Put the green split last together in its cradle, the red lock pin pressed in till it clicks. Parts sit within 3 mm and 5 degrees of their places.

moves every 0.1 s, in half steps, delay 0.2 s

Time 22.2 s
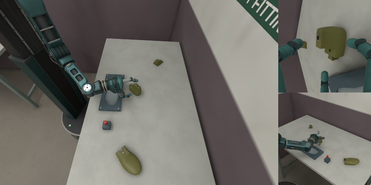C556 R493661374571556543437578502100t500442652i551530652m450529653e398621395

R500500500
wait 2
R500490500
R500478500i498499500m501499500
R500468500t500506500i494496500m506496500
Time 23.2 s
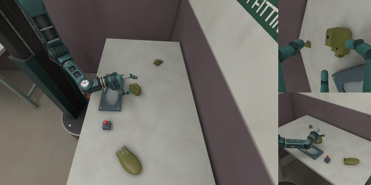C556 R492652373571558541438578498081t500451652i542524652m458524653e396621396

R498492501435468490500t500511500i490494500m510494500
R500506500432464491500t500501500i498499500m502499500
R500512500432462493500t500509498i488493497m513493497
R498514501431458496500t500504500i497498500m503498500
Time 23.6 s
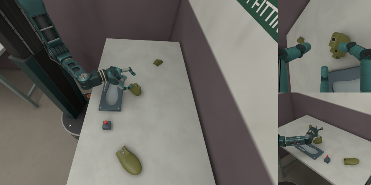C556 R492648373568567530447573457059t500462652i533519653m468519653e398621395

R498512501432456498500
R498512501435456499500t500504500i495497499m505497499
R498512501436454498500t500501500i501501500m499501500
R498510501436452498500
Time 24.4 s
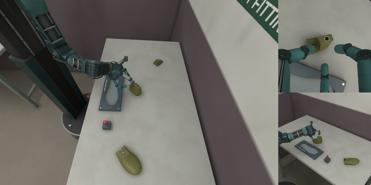C556 R491654373563578497511487401049t500467652i529517652m472516652e403620394

R501502502441448498500
R501502502442446500500
R503502503441446505500
R506502504443446508500
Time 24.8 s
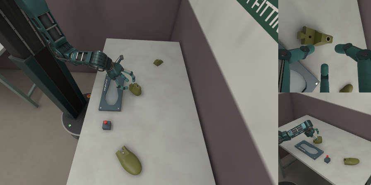C556 R491654372567573488546446429050t500467652i529517652m472516652e404620396

R510502504444444510500
R511504506444442512500
R514504507447442513500
R516502507448442517500
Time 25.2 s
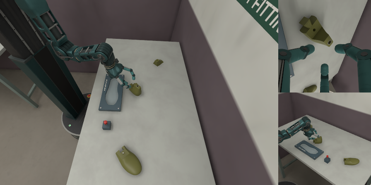C556 R493655373568572486568431475050t500467652i529517652m472516652e406620398

R516500507448444521500
R517498506448444526500
R519496505449446527500
R519492503450448531500
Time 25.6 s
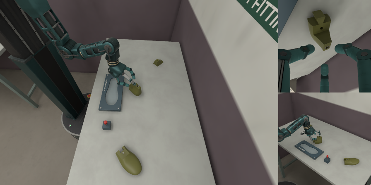C556 R496656375563576486575444534050t500467652i529517652m472516652e411619400

R519490503451448537500
R520488502454450540500
R520488501457450543500
R518494501463454541500
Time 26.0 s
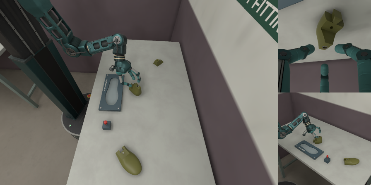C556 R500654376549584479561483577050t500467652i529517652m472516652e419616403

R514500503469460536500
R509510501481476523500
R502518499493492509500
R500514500
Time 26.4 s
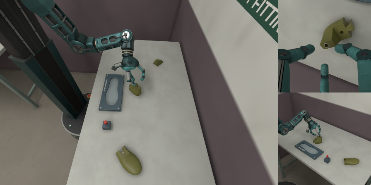C556 R503653376532590470533520592050t500467652i529517652m472516652e425614406

R498506501
hold
hold
R500518500
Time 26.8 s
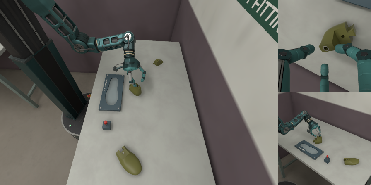C556 R503656376530590469531522593050t500467652i529517652m472516652e425614406

R500534500
R502538499
R502534499t500502500i498499500m501499500
R500526500t500504500i496498500m503498500
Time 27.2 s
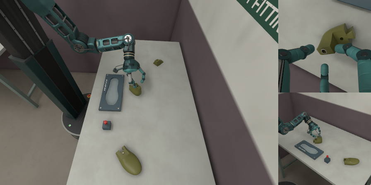C556 R503662376530590469531522593050t500467652i529517652m472516652e425614406

R498520501
Rt500504500i496498500m503498500
R500502500t500503500i497498500m503498500
Ri496498499m503498499
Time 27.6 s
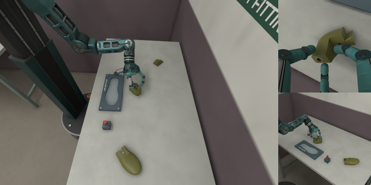C556 R503666376531590469531522593042t500471652i525515652m474515652e425614406

Rt500507498i490494496m510495497
Rt500503501i497498501m503499501
Rt500503501i498499501m502499501
Rt500503499i496498499m504498499
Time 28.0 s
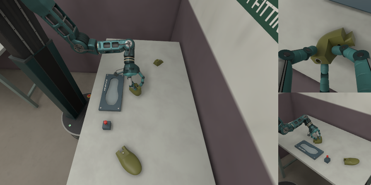C556 R503666376531590469531521593031t500475651i520512651m479512651e425614406

Rt500511495i487492493m514492493
Rt500518491i479488487m522487487
hold
Rt500516492
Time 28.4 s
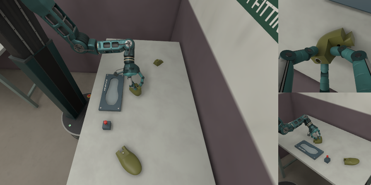C556 R503666376531590469531521593029t500477652i518511651m480511651e425614406

hold
Rm520488488
hold
R500494500
R500484500
R500468500499500498500
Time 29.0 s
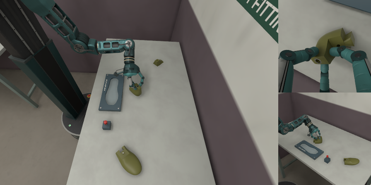C556 R503666376530590469531521593027t500477651i518510650m481511651e425614406

R500456500501502497500i483490490
R496460502508514488500
R495476504520534475500
R493496505528546467500
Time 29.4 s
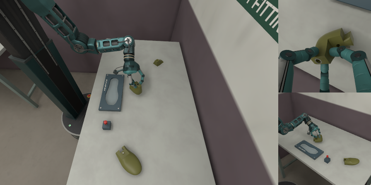C556 R503659376532590469533520592027t500477651i517510650m481511651e425614406

R493506505531550466500
R491508506535550464500
R491508506538550465500
R490508506539550469500
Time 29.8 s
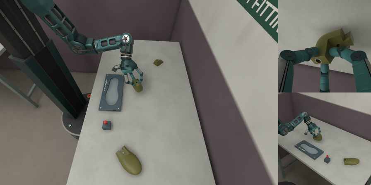C556 R502658377546585476567484572027t500477651i517510650m481511651e422616404

R487506505540550471500
R484504504541550473500
R481502501542550476500
R478498500543550478500
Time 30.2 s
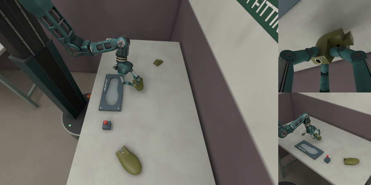C556 R500660378556581481580454539027t500477651i517510650m481511651e416618401

R476496499544552480500m520487488
R472494501543552483500m520487488
R472492501543552484500i483491491m520487488
R470490501544552486500m520487488
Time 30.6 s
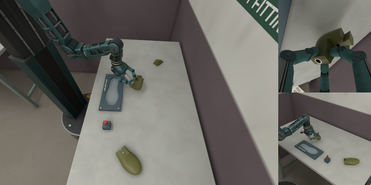C556 R494659379562577483575436482027t500477651i517510650m481511651e409619399

R468488502545552488500m520487488
R470488506546552492500m520487488
R471490509547552494500i484491491m520486488
R470490512546552496500m520486488
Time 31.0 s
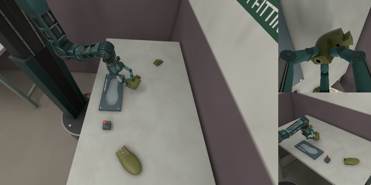C556 R488657379562577484552445435026t500477651i517510650m481511651e402621399

R471490514546552501500m520486488
R472490516546552503500m520486487
R474490517546552507500m520486487
R474492515548550511500m520486487
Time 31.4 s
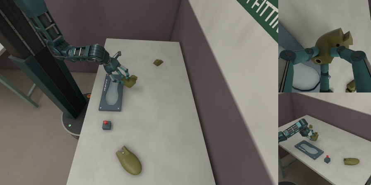C556 R481655382556582488519474405026t500477651i517510650m481511651e396622400

R475492512547548515500m520486487
R477492512545548520500m520486487
R479492511544548523500m520486487
R478492509543546526500m520485487
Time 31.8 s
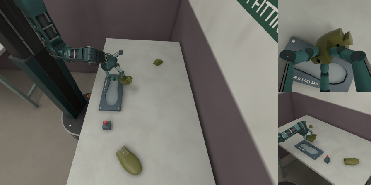C556 R476654385545589499487505401026t500477651i517510650m481511651e394622401

R478492509544544529500m520485487
R480492508542544535500m519485487
R481494506539542538500i484492491m519485487
R483496505538542541500m519485487
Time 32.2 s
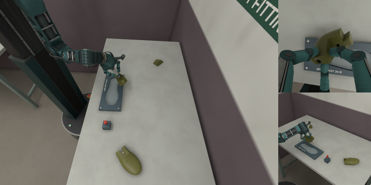C556 R470652389524595520446530421026t500477651i517510650m481511651e395622400

R481498508535542544500m519485487
R483508507529536538500m519485487
R486524503518524527500m519485487
R492530501509514516500m519485487
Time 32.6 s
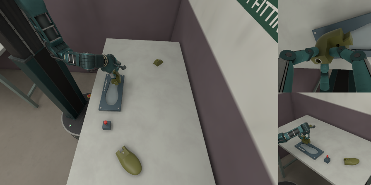C556 R467652390506592538420527447026t500477651i517510650m481511651e398621397

R496528502m519485487
R498518501m519484487
R500508500i484492492m519484487
R500500500500500500500t499516493i484492492m519484487
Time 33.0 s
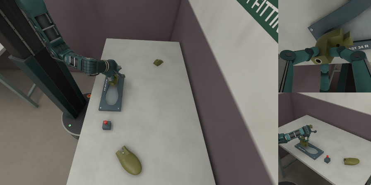C556 R465658391501590544413522457026t500477651i517510650m481511651e397621397

Rt499516493i484492492m519484487
R500498500t499516493i484492492m519484487
R500500500496498502500i485492492m519484487
R501504502491498504500i485492492m519484487
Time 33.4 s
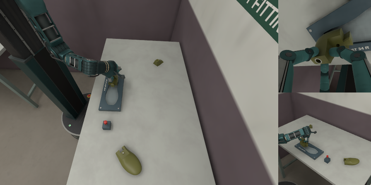C556 R465659391501590544413522457026t500477651i517510650m481511651e397621397

R501506502488498503500i485492492m519484487
R498508501492498501500t499516492i485492492m519484486
R498508501496498502500t499516492i485492492m519484486
R500508500498500501500t499516492i485492492m519484486
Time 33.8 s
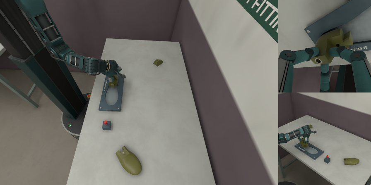C556 R465660391498592538413518454026t500477651i517510650m481511651e397621398

R502508499t499516492i485492492m519484486
R500510500t499516492i485492492m519484486
Rt499516492i485492492m519483486
R500502500t499516492i485492492m519483486
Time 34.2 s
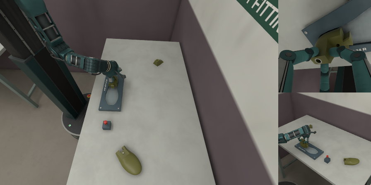C556 R465662391498593537413517454026t500477651i517510650m481511651e397621398

R500500500t499516492i485492492m520483486
Rt499516492i486492492m520483486
Rt499516493m520483486
R500502500t500508497i493496497m510491494
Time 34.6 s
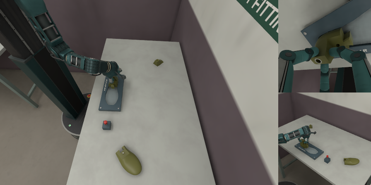C556 R465663391498593537413517454026t500477651i517510650m481511651e397621398

Rt500500499i500500501m501500500
Rt500499500i501500500m499500500
Rt500499500i501501500m499501500
R500502500t500499500i502501500m499501500
Rt500499500i502501500m499501500
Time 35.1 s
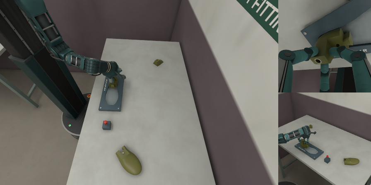C556 R465663391498593537413517454030t500475651i518510651m479512651e397621398

hold
R500496500t500495500i506504500m495503500
R500486500t500486500i512507501m490506500
R500472500t500482501i517510502m485509501
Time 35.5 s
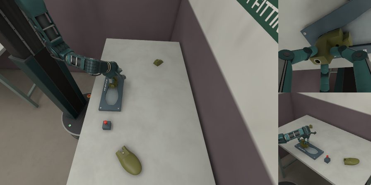C556 R465663391498593537413517454034t500473651i520512651m477513651e397621398

R500464500t500481501i519511502m483510501
R501460491493500492500t500482501i519511501m483510501
R502458473478500479500t500483500i517510500m483510500
R502468458466502464500t500489500
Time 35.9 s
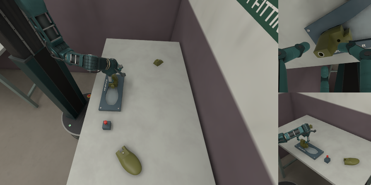C556 R465656390500594535413518453078t500451653i540523653m459523652e397621398

R503486445455502454500
R504498436448502452500i503502500
R505502429444500454500
R505506416444498463500
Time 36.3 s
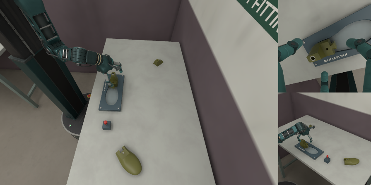C556 R467651375535594499421529445103t500440653i552530653m448530652e386622406

R505508401445496477500
R505514396453490491500
R506518405465486504500
R508520419475484512500
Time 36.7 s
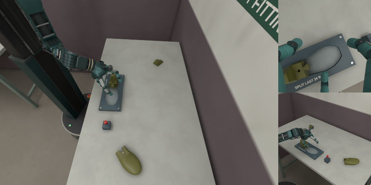C556 R468653354550581469429517432104t500440653i552530653m448530652e384622410

R507520437482484514500
R503514460489488511500
R500506485496494506500
R499500498
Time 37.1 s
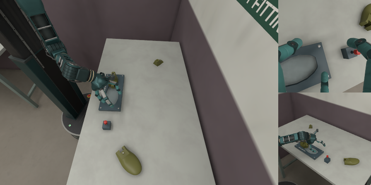C556 R469657341546581464435503424104t500440653i552530653m448530652e391622401

hold
hold
B504500499
B515500494
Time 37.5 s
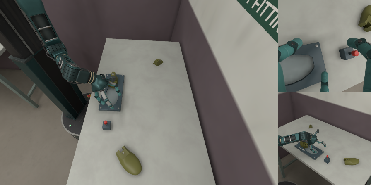C556 R469657341546581464435503424104t500440653i552530653m448530652e392622400

B530500488
B543499482
B552499479
B556499479
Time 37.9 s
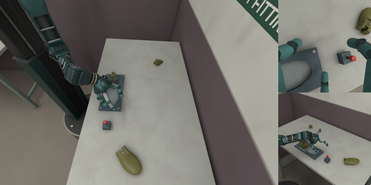C556 R479656333545581462432503426104t500440653i552530653m448530652e402622396

B554499480
B546499482
B534499487
B519500493
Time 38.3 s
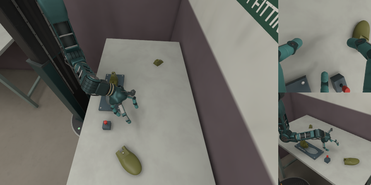C556 R497657319542582460428503431104t500440653i552530653m448530652e424622386

hold
hold
hold
hold
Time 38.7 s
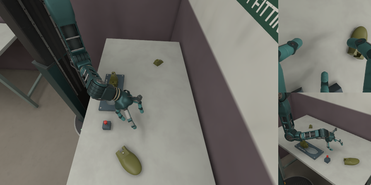C556 R498657317542581460428503431104t500440653i552530653m448530652e428622384

hold
hold
hold
hold
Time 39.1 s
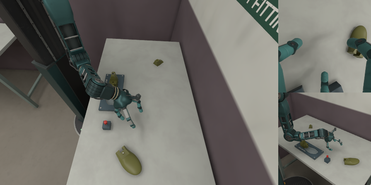C556 R499657317542581460428503431104t500440653i552530653m448530652e428622384

hold
R501502472492496502500
R505504438485490506500
R507502412483486511500
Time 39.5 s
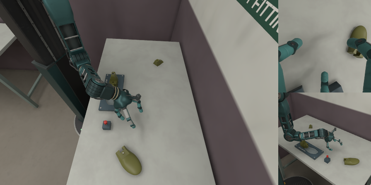C556 R498657315542581458429501430104t500440653i552530653m448530652e429622383

R509500399481484515500
R507500391480480518500
R503502387481474519500
R496504388484470517500
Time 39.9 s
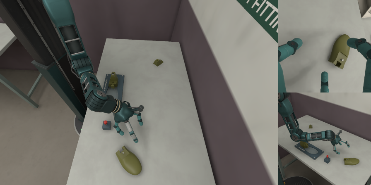C556 R500658290539578452441481421104t500440653i552530653m448530652e437618366

R491506398490470515500
R489512424492478511500
R490516451495486507500
R495518478497492504500
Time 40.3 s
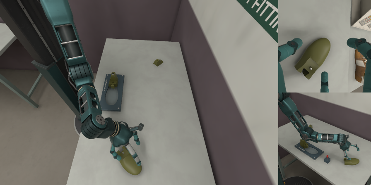C556 R498660271541578453460470414104t500440653i552530653m448530652e443608345

R498518496
R499512503
R501504502
hold
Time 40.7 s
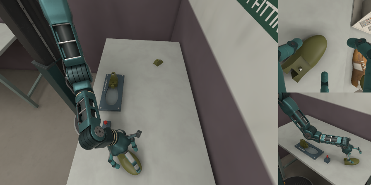C556 R498663269542578454462469413104t500440653i552530653m448530652e443606341

hold
R502516499503500501500
R502534499
R502538499
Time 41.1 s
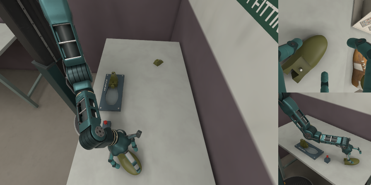C556 R498664269541579455462469413104t500440653i552530653m448530652e444606341

R501536502t500504500i498499500m503498500
R500528500t500506500i496498500m505497500
R500520500t500505500
Ri496498500
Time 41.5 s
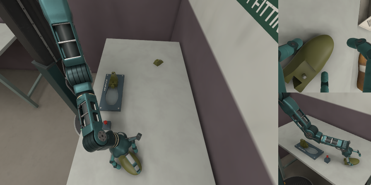C556 R498673269541579455462470412097t500444653i550529653m451528652e445604339

Rt500504500i492495500m509495500
Rt500498500i499499500m501500500
Rt500502500i498499500m502499500
Rt500507500i495497500m499501500
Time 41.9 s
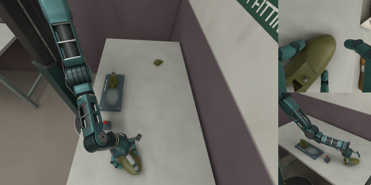C556 R498673269541579455462470412089t500446653i545526653m455526652e445604338

Rt500512500i490494500
Rt500499500i490494500
Ri489494499
Rt500508498i492495498m511494499
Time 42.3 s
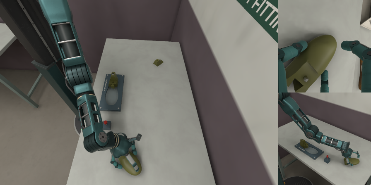C556 R498673269541579455462469413081t500450653i536521653m453527652e445604338

Rt500522496i481489493m525486496
Rt500532492i473484487m536479489
R500500500t500531492i476486488m536479488
Rt500533490i484491492m539478486
